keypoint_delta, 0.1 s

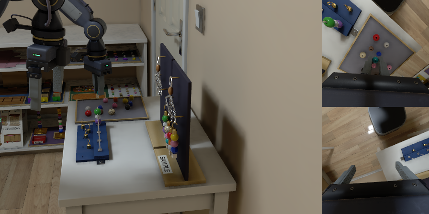R -252 326 855, -12 99 0, 14 2 99, 110. L -220 510 1385, 0 100 0, -66 0 75, 17. Base. Camera 594, 0 38 92, 100 0 0

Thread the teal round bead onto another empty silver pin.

R500500500 L506489451506499499493499501 B500500500
